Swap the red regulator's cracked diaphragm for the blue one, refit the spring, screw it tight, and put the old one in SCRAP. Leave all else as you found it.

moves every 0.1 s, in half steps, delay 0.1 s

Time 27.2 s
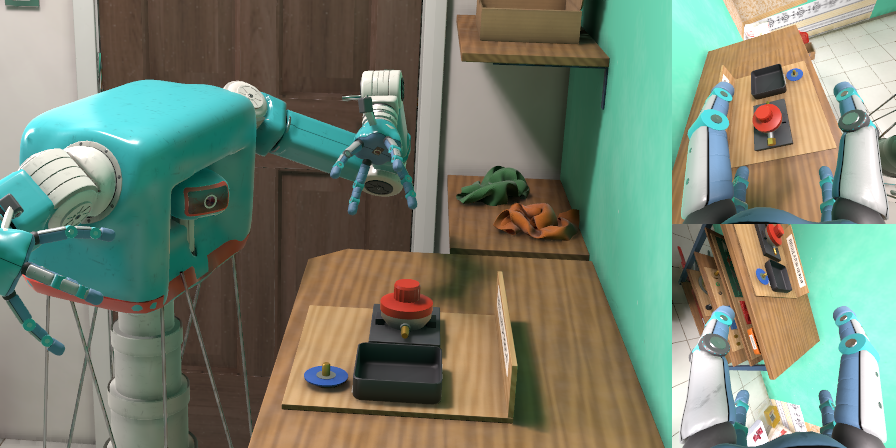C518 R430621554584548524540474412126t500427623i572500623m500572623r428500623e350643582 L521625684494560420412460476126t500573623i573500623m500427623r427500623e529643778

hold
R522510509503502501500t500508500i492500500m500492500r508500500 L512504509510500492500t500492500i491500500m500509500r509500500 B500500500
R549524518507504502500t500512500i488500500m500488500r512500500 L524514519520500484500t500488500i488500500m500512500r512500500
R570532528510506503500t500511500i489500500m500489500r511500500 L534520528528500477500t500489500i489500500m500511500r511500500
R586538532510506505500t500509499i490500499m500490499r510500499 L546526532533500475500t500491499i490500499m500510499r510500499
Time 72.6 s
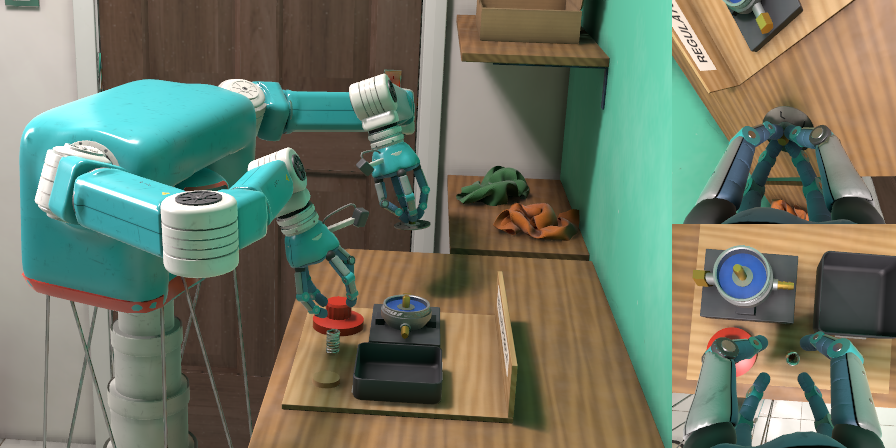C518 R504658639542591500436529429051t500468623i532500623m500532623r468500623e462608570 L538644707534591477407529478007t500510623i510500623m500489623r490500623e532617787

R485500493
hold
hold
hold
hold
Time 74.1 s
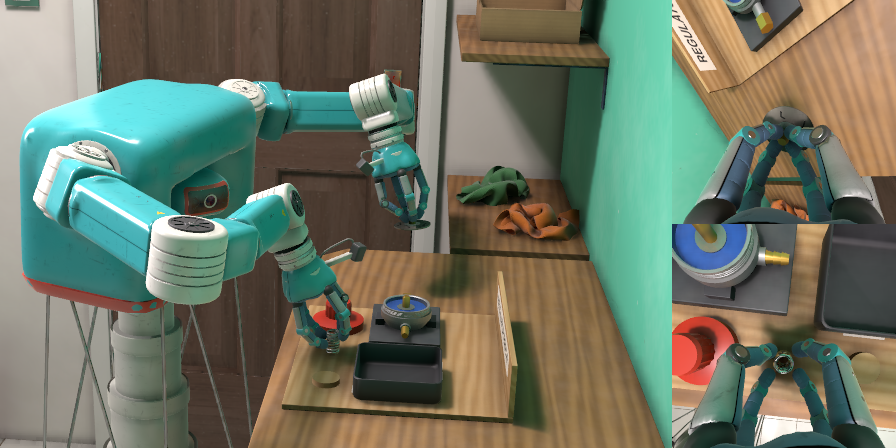C518 R505670636541591501437529428028t500481623i520500623m500523623r477500623e460616568 L539644707534591477407529478007t500510623i510500623m500489623r490500623e532617786

Rt500505500i495500500m500496500r504500500
Rt500506500i495500500m500496500r505500500
Rt500506500i495500500m500496500r505500500 Lt500491495i487500493
Rt500501500i494500500m500501500r505500500
Rt500502499i498500499m500498500r501500500
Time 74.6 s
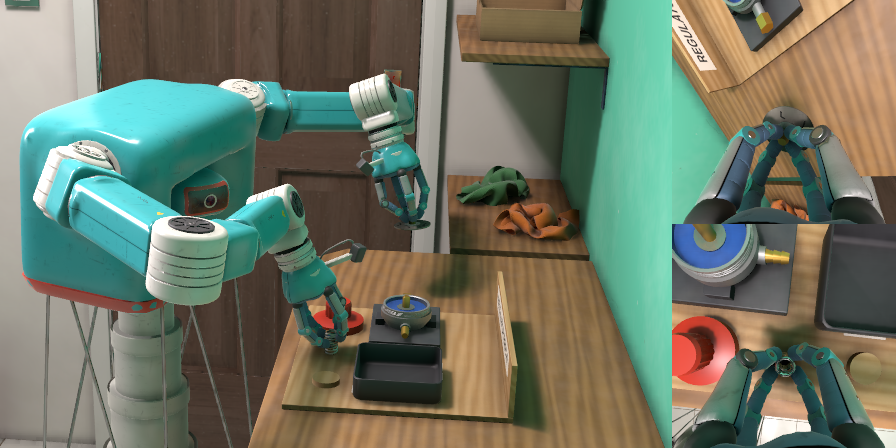C518 R505670636541591501437529428018t500487624i515500624m500519623r483500623e460616568 L539644707534591477407529478007t500510623i510500623m500489623r490500623e532617786

Rt500506497i493500496m500493497r506500497
R499494503t500510495i488500493m500487494r511500494
R503474509499502503500t500511494i486500492m500485493r513500493
R511452519500506506500i487500493
R526438537501512508500
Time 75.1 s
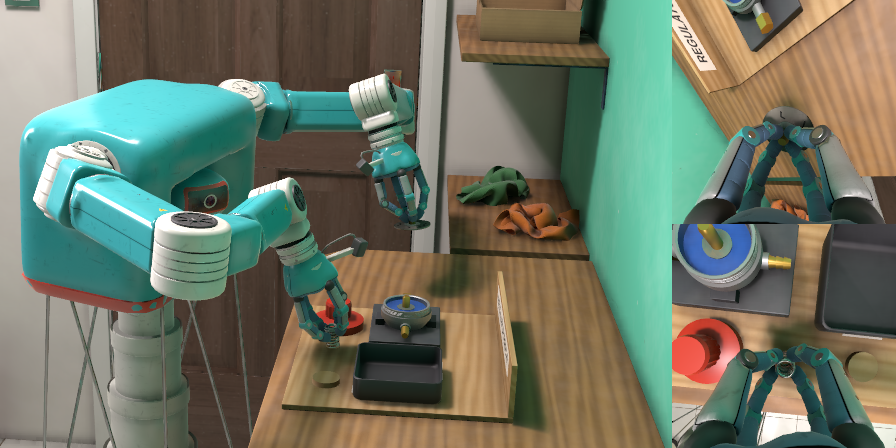C518 R506667637539592501436528428015t500489623i513500623m500518623r484500623e461615569 L539644707534591477407529478007t500510623i510500623m500489623r490500623e532617786

R540432556502516510500t500509495
R545432566502516510500
R543436565500516511500
R531450550501512508500
R521464535499508504500
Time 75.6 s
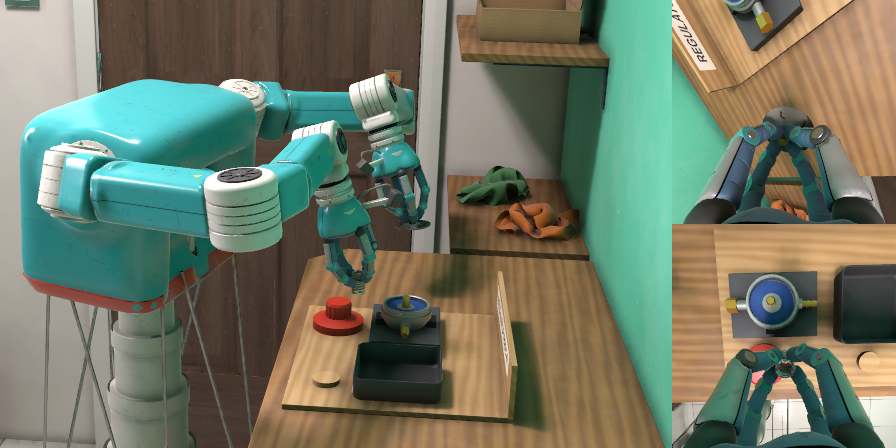C518 R516650652530595496424521438015t500489623i513500623m500518623r484500623e476604585 L539644707534591477407529478007t500510623i510500623m500489623r490500623e532617786

R511478517
R503490508500502500500
hold
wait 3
R499498498
R499500498
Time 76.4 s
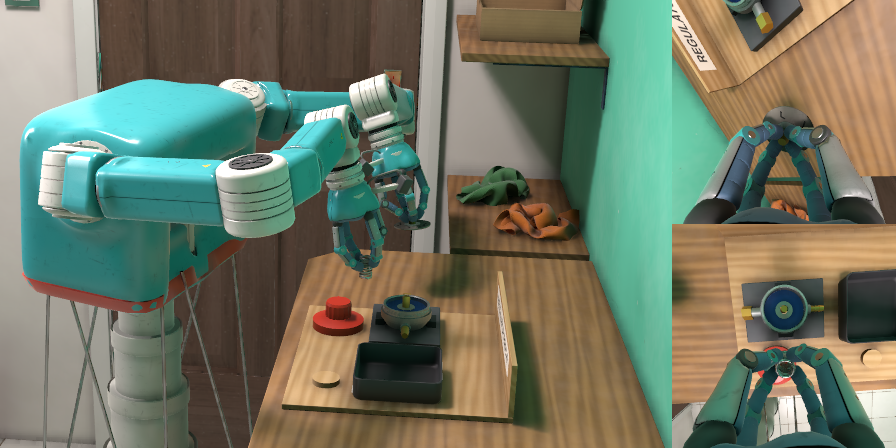C518 R518647656528596496422520440015t500489623i513500623m500518623r484500623e479602591 L539644707534591477407529478007t500510623i510500623m500489623r490500623e532617786

hold
hold
hold
R525500497
R553504493
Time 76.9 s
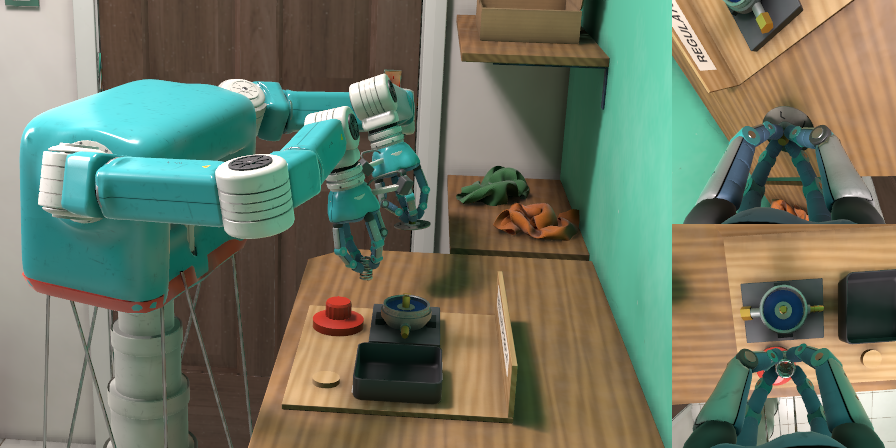C518 R519648655528596496422520440015t500489623i513500623m500518623r484500623e479602590 L539644707534591477407529478007t500510623i510500623m500489623r490500623e532617787

R571514491
R573524490
R545530494i488501494r512501494
R513530500
R498526501 L498496501
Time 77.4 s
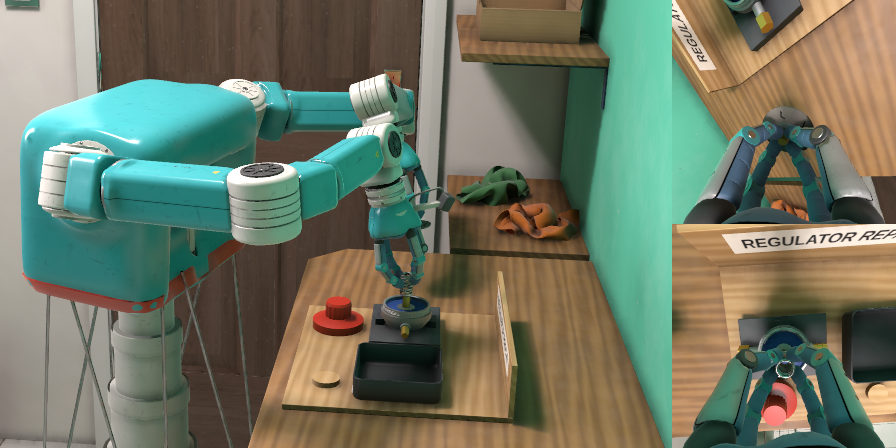C518 R535654653528596496422520441015t500489623i513500623m500518623r484500623e482606595 L539644707534591477407529478007t500510623i510500623m500489623r490500623e532617786

R496520501
R498510501 Lm501513493
hold
Ri488501494r512501494
Rt500509496i488501494r512501494
Rt500507497i491501496m500489495r509501496
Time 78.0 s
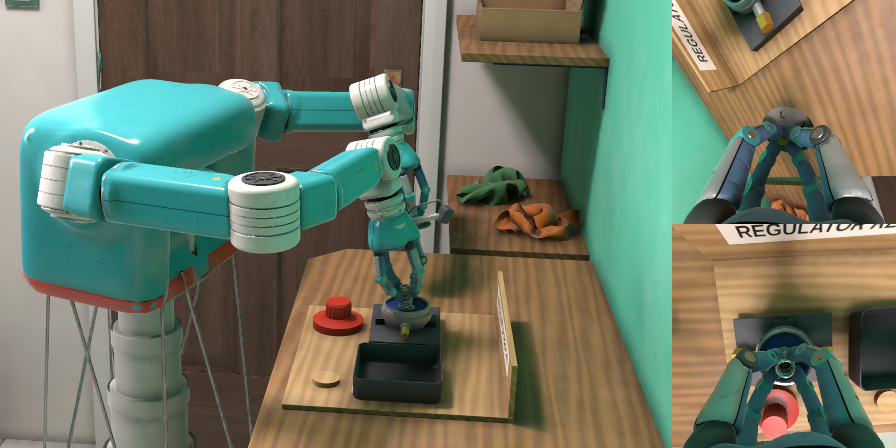C518 R535658654528596496422520440015t500489623i513500623m500518623r484500623e482608595 L539644707534591477407529478007t500510623i510500623m500489623r490500623e532617787

Rt500502499i497500499m500496499r503500499
R498494501t500499500i501500500m500501500r499500500
Rt500498500i502500500m500502500r498500500
Rt500497499i503500499m500503499r497500499
R498494501t500496500i504500500m500504500r496500500
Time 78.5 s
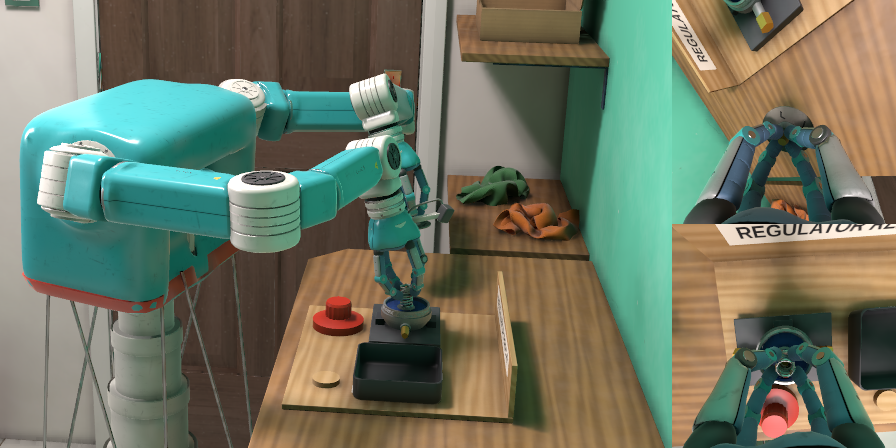C518 R535658654528596496422520441019t500487624i515500623m500520623r482500623e482608595 L539644707534591477407529478007t500510623i510500623m500489623r490500623e532617787

R498490501t500486500i512500500m500512500r488500500
R498474501t500479500i519500500m500519500r481500500
R494458500t500475499i524500500m500523500r476500500
R470460507501496508500m500516500r484500500
R444474516502494518500t500491500m500507500r492500500
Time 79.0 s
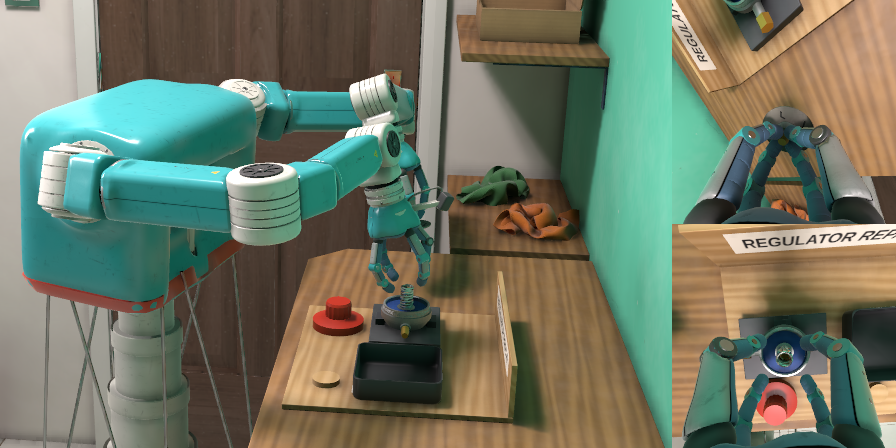C518 R533652654528596496422520440064t500462623i536500623m500540623r462500623e482606595 L539644707534591477407529478007t500510623i510500623m500489623r490500623e532617787

R429496522502492523500m500501500
R421516522502492523500
R419524523502492523500
R425522521502494523500
R440516517502494518500
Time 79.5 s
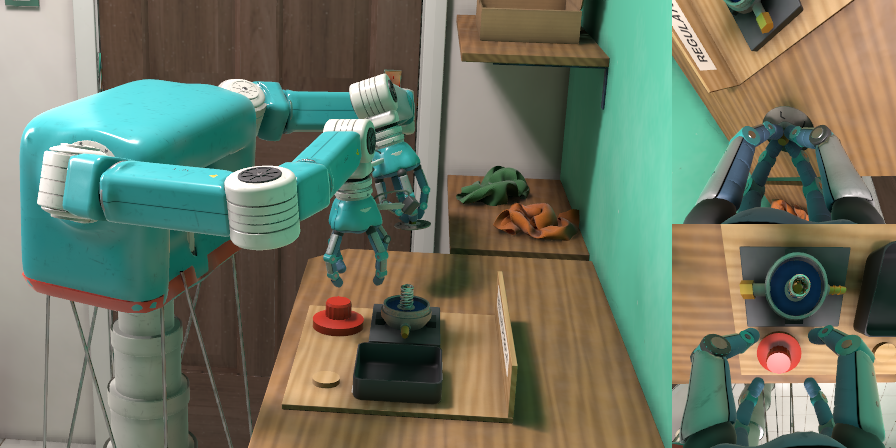C518 R513654659508600499424505435073t500457623i543500623m500543623r457500623e481607594 L539644707534591477407529478007t500510623i510500623m500489623r490500623e532617787

R459510511502496512500
R479504506500498506500
hold
hold
hold
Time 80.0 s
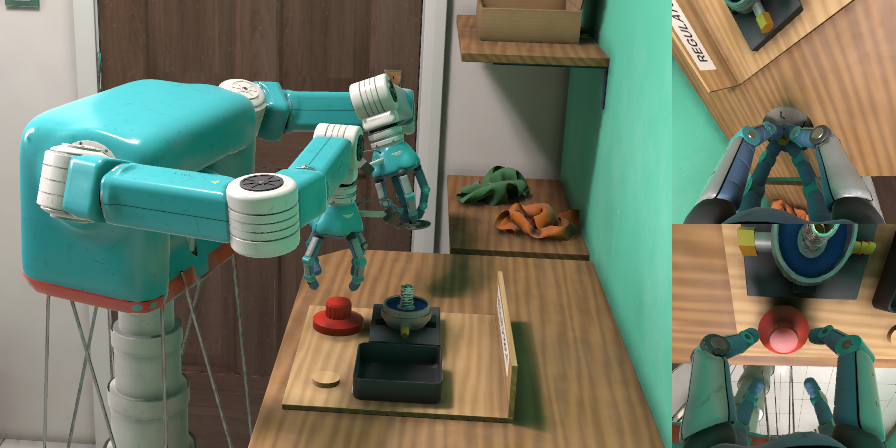C518 R506656661500600500426500433073t500457623i543500623m500543623r457500623e481609594 L539644707534591477407529478007t500510623i510500623m500489623r490500623e532617787

R500512500t500504500i496500500m500496500r504500500
R504526501t500505500i495500500m500495500r505500500
R506534500t500505500i495500500m500495500
R506534500t500505500i495500500m500495500r505500500
R503532501t500506500i495500500m500495500r505500500
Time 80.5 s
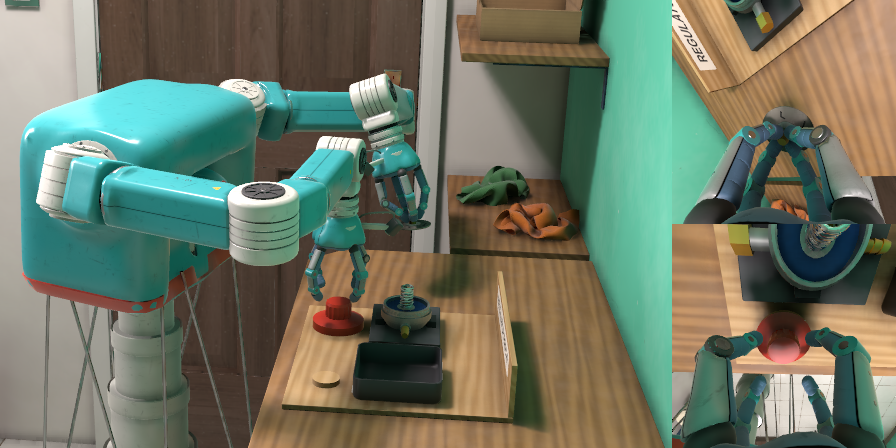C518 R507663661500600500426500433064t500462623i538500623m500539623r462500623e482612594 L539644707534591477407529478007t500510623i510500623m500489623r490500623e532617787

R500526500t500506500i495500500m500495500r505500500
R500520500t500506500i495500500m500495500r505500500
R498512501t500506500i495500500m500495500r505500500
R498504501t500506500i495500500m500495500r505500500
R498500501t500506500i495500500m500495500r505500500
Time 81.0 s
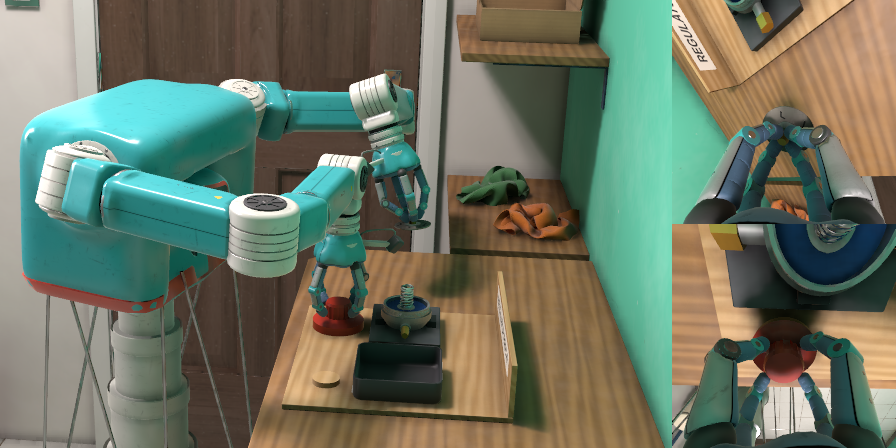C518 R508669661500600500426500433047t500471623i531500623m500532623r469500623e481616594 L539644707534591477407529478007t500510623i510500623m500489623r490500623e532617787

Rt500506500i495500500m500495500r505500500
Rt500504500i495500500m500495500r505500500
Rt500500499i495500500m500495500r505500500
Rt500499499i495500500m500499499r505500500
R498494501t500509497i490500497m500489496r509500497
R500474500500506500500t500521491i475500487m500473487r525500487
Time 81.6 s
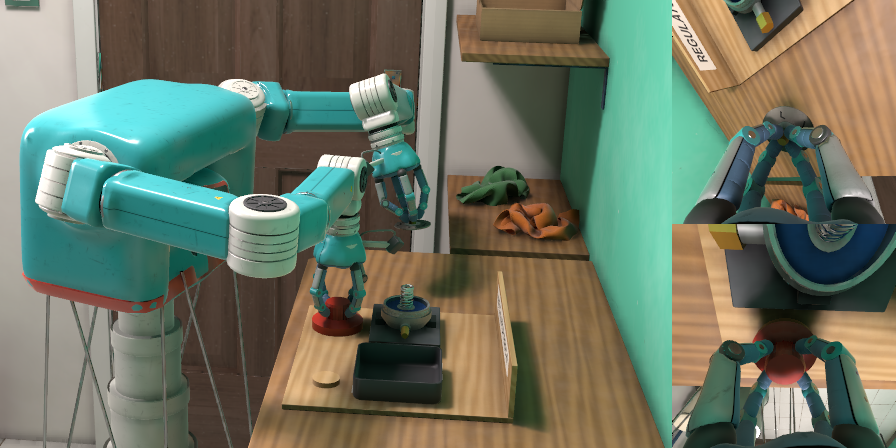C518 R508669661500600500426500433039t500475623i526500624m500527623r475500624e481617594 L539644707534591477407529478007t500510623i510500623m500489623r490500623e532617787

R506452500500514500500t500529483i463500474m500462475r537500474
R518434498500524500500t500529482i461500472m500460472r539500472
R533424497500532500500i462500473r538500473e506454511
R543424495499534498500m500461473e504448511
R545430494499534498500r537500474
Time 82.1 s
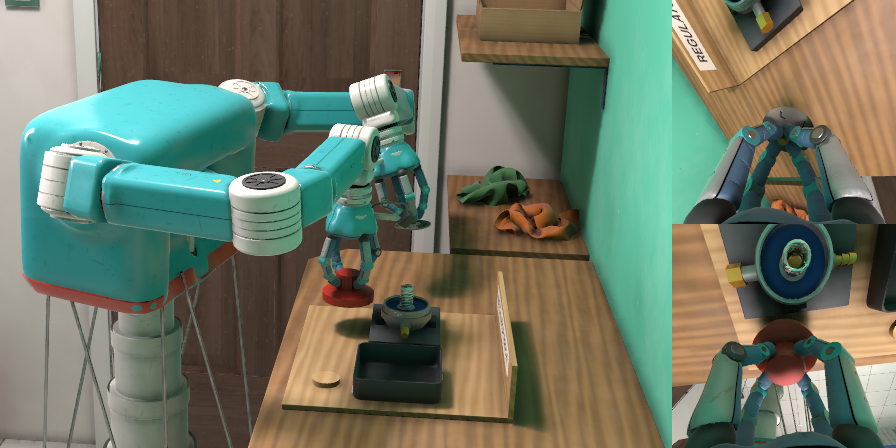C518 R513654660500600500414500449034t500478623i524500622m500525622r476500622e482609595 L539644707534591477407529478007t500510623i510500623m500489623r490500623e532617787

R537446495500526500500
R525462497500518500500
R512478498
R502490499
hold
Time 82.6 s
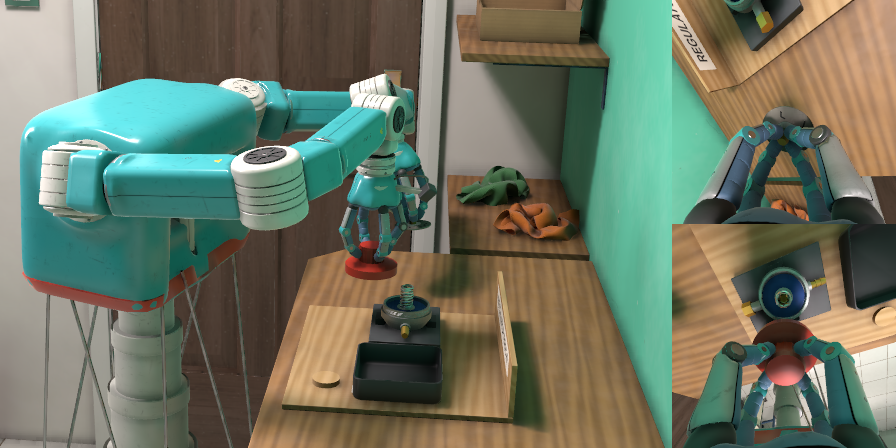C518 R521644659500600500406500465034t500478623i524500622m500525622r476500622e483601599 L539644707534591477407529478007t500510623i510500623m500489623r490500623e532617787

hold
R524498489
R549502478
R563518473
R561534474
R537542484
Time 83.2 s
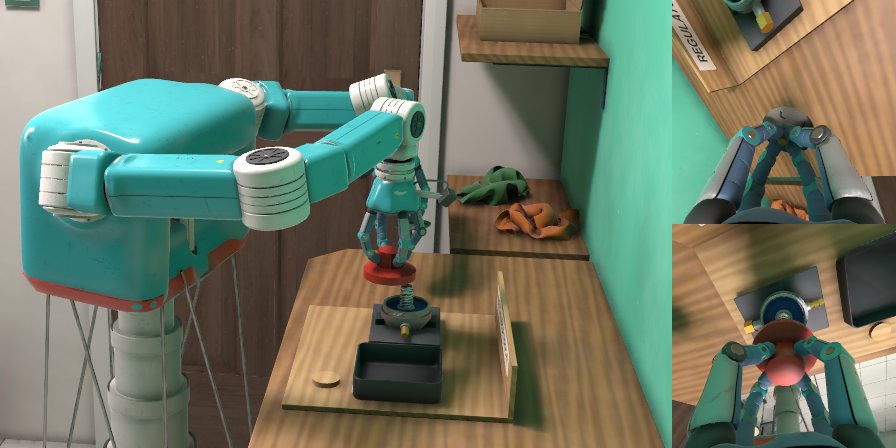C518 R530646656500600500406500465034t500478622i524500622m500525622r476500622e484603601 L539644707534591477407529478007t500510623i510500623m500489623r490500623e532617787

R511540496
R498532501
R496522501
R498510501t500529482i463501474r537501474
R496502501500508500500
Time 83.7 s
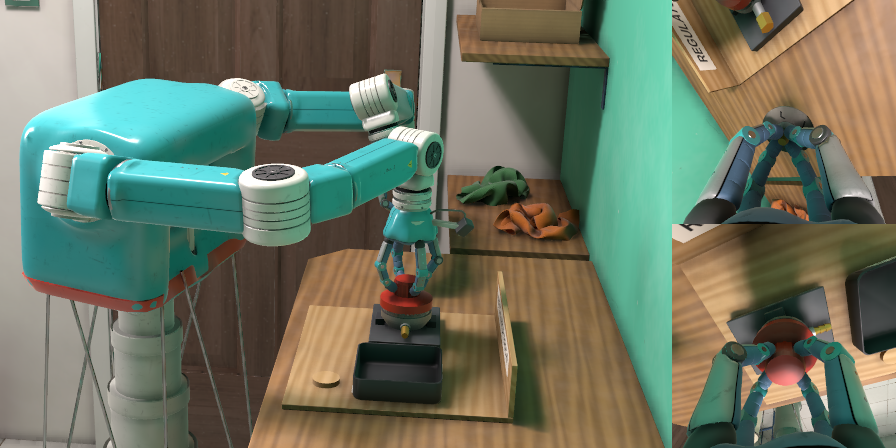C518 R535656653500600500406500465034t500478622i524500622m500525622r477500622e485608602 L539644707534591477407529478007t500510623i510500623m500489623r490500623e532617787

R496502501498546501500i463501474r537501475
R496502501500584500500i462501474r537501475e503498503
R496502501500604500500i462501474r537501475
R496502501500608500500i462501474r537501475
R497502503500608500500i463501474r537501475
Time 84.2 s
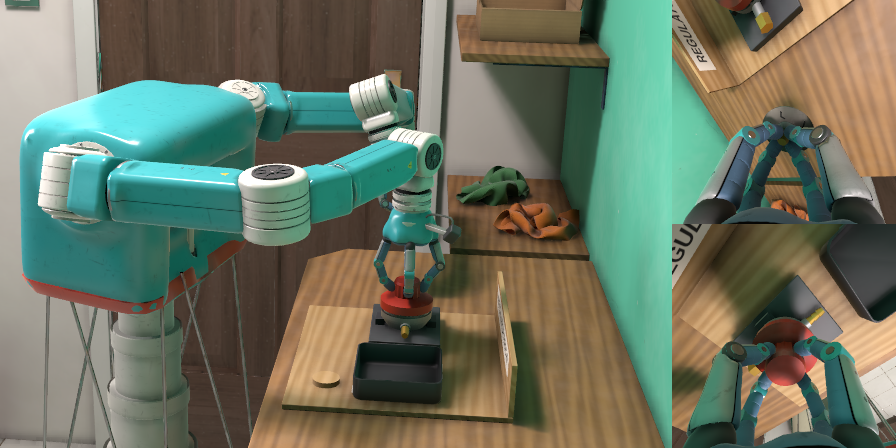C518 R535656653500600500401500516034t500478622i524500622m500525622r476500622e485608602 L539644707534591477407529478007t500510623i510500623m500489623r490500623e532617786

R497502503500608500500i462501474r537502475e501500502
R497502503500610500500i462502474r537502475
R498502505499610498500i462502474r537502475
R498502505499608498500i462502474r537502475 Li488500494m501513493r515500491
R498502505501606497500t500529481i462502474m500461474r537502475e503500503
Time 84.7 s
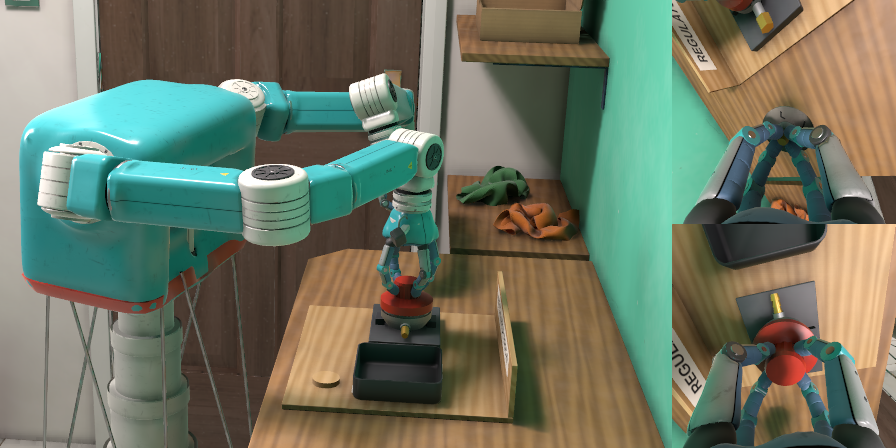C518 R535656653500600499462501592034t500478622i524500622m500525622r477500622e485608602 L539644707534591477407529478007t500510623i510500623m500489623r490500623e532617787

R499502504501608497500i463502474r537502475
R500500506502610499500i463502474r537502475
R500500506502610499500i463502474r537502475
R502500506499608498500i463502474r537502475e498496501
R502500506499608498500i463502474r537502475
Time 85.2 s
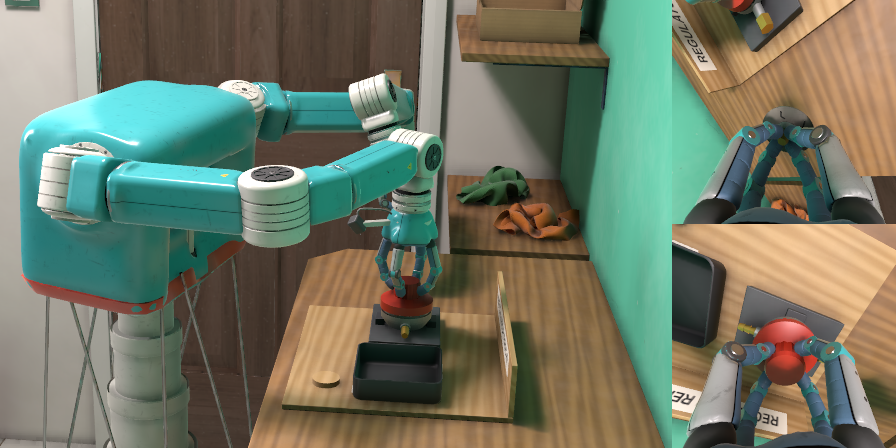C518 R534656653500600500557500582034t500478622i524500622m500525622r476500622e485609601 L538643707534591477407529478007t500510623i511500623m500489623r490500623e532617786

R501500504499608498500i463502475r537502475
R501500504501610497500i463502475r537502475 Lm501513493
R503500503499610498500i463502475r537502475e501498502 Lm501513493
R503500503499610498500i463502475r537502475 Lm501513493r514500492
R503500503499608496500i463502475r537502475 Lm501513493
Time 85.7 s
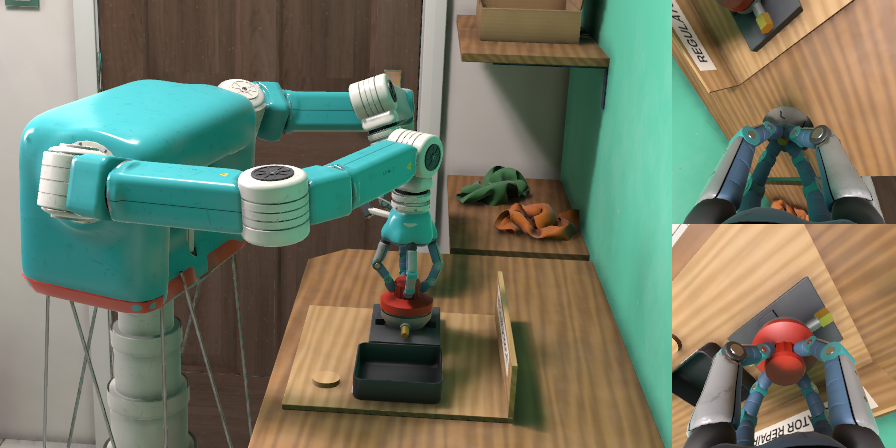C518 R534656653499600500600501497034t500478622i523500622m500525622r476500622e485608602 L538644707534591477407529478007t500510623i511500623m500489623r490500623e532617786

R503500501499608496500i463502475r537502475 Lm501513493
R503500501499610498500i463502475r537502475e501500502 Lm501513493
R503500501499610498500i463502475r537502475 Lm501513493
R502500499499610498500i463502475r537502475 Lm502513493
R502500499499608498500i463502475r537502475e500498500 Lm502513493
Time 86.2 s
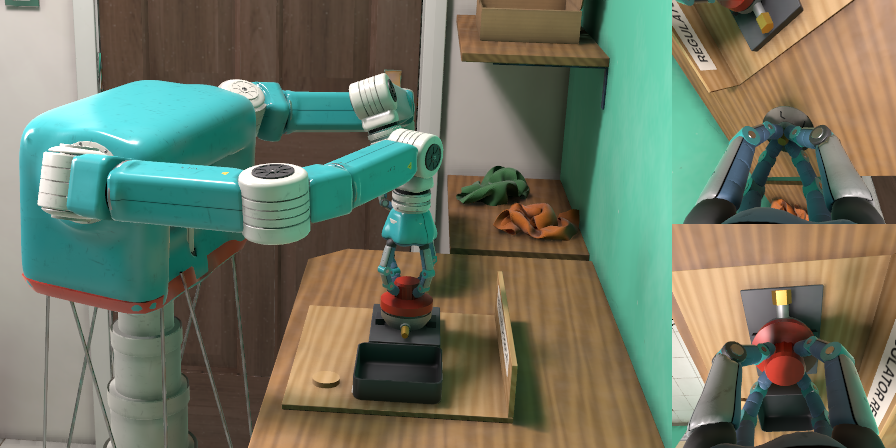C518 R534657654499600500551500414033t500478622i523500622m500525622r476500622e485608602 L539643707534591477407529478007t500510623i511500623m500489623r490500623e532617787

R502500499499602498500i463502475r537502475 Lm502513493
R500498500499566498500i463503475r537503475 Lm502513493
Ri463503475r537503475 Lm502513493
Ri463503475r537503475 Lm502513493
Ri463503475r537503475 Lm502513493
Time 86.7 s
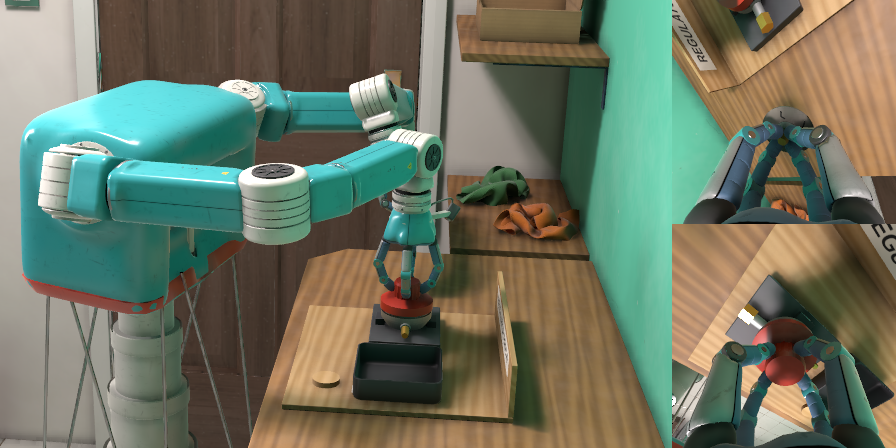C518 R535657654500600500485500401033t500478622i523500622m500525622r476500622e485608602 L539644707534591477407529478007t500510623i511500623m500489623r490500623e532617786

R499500498t500523487i470502483m500468482r530502483 Lm502513493
R497498499t500508497i489501496m500488496r511501496 Li487500493m502513493
R497496497498498501500t500499500i501500500m500501500r499500500 Lm502513493
Rt500498500i502500500m500502500r498500500 Lm502513493
R497498499500490500500t500498500i502500500m500503500r497500500 Lm502513493
R497498499500454500500t500497500i503500500m500504500r497500500 Lm502513493
R497496499501416502500t500493500i506500500m500505500r495500500 Lm502513493
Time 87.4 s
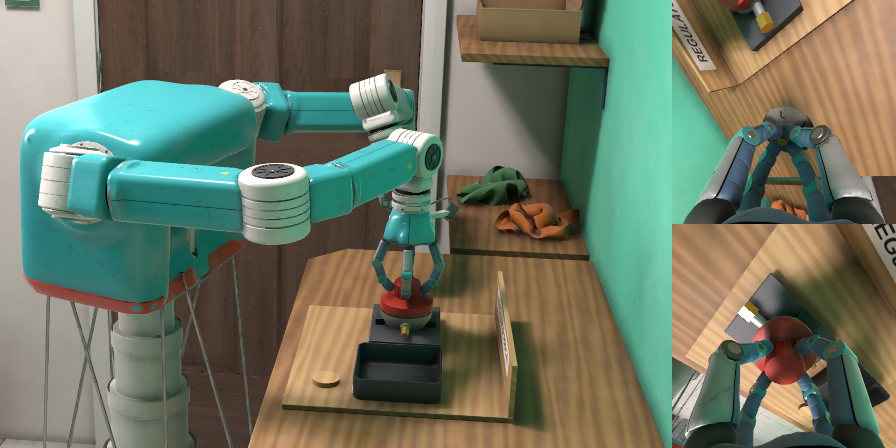C518 R534656653500600500493500400041t500474623i527500623m500528623r473500623e485608601 L539644707534591477407529478007t500510623i511500623m500489623r490500623e532617786

R496496501499400503500t500493500i505500500m500503500 Lm502513493
R496498501500398500500e499496498 Lm502513493
R498498501500396500500t500499500r498500500 Lm502513493
R498496501501394502500 Lm502513493
R499496503501394502500 Lm502513493
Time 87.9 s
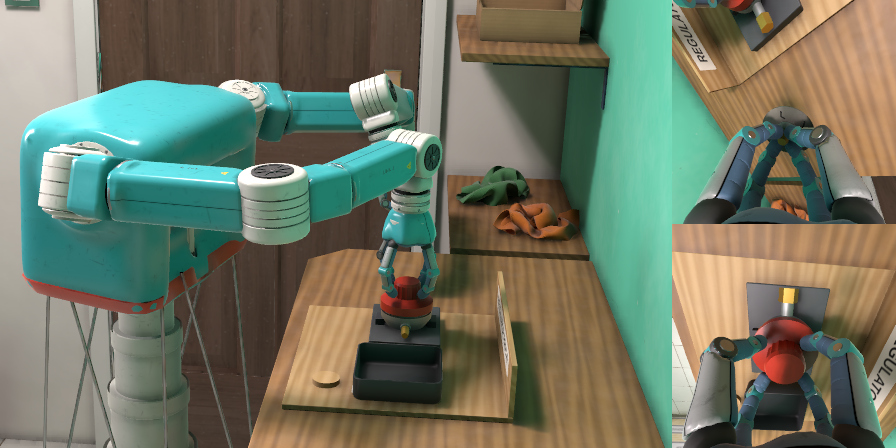C518 R534656653500600500576500436051t500467623i532500623m500532623r468500623e485608601 L539644707534591477407529478007t500510623i511500623m500489623r490500623e532617786

R498496501501396502500 Lm502513493
R498498501500396500500 Lm502513493
R498498501500396500500e500496500 Lm502513493
R498498501501396502500 Lm502513493
R498496501499396503500 Lm502513493
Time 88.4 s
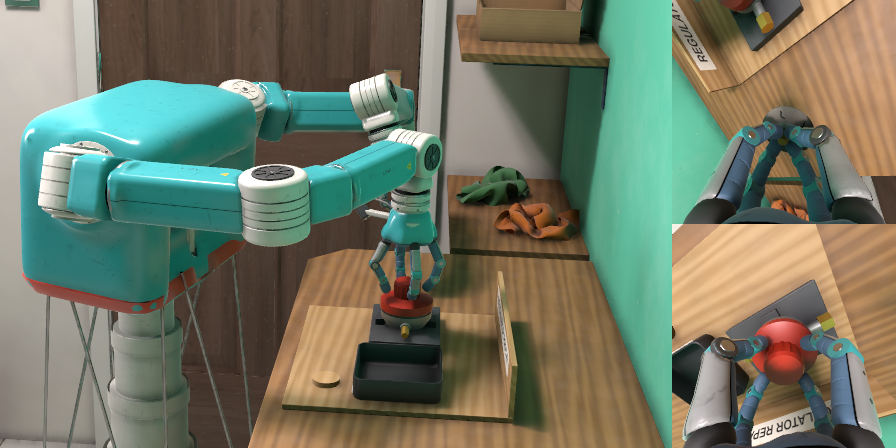C518 R534656653500600500596500527051t500468623i532500623m500532623r468500623e485608601 L539643707534591477407529478007t500510623i511500623m500489623r490500623e532617787

R498498501500396500500 Lm502513493
R498496501500396500500 Lm502513493
R497498499501396502500 Lm502513493
R498498501501396502500e500496500 Lm502513493
R498498501500394500500 Lm502513493
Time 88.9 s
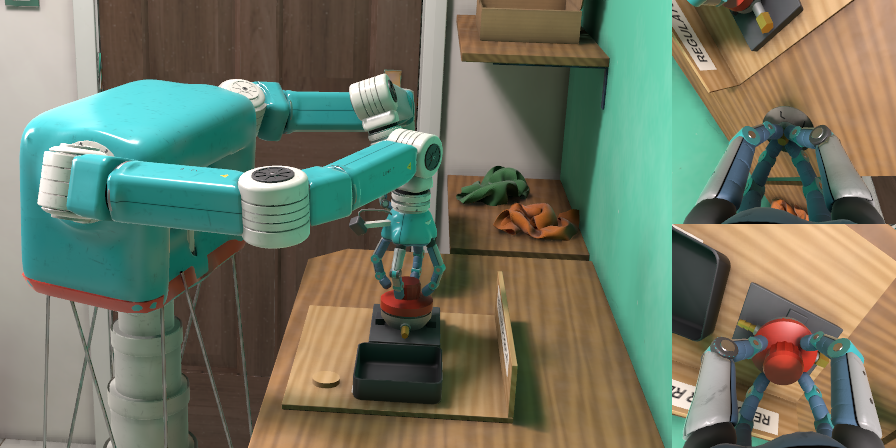C518 R534657653499600500531500595051t500468623i532500623m500532623r468500623e485609601 L539644707534591477407529478007t500510623i511500623m500489623r490500623e532617787

R498496501500394500500 Lm502513493
R498496501500396500500 Lm502513493
R498498501499396503500 Lm502513493
R498498501499396503500 Lm502513493
R498496501500396500500e499496498 Lm502513493
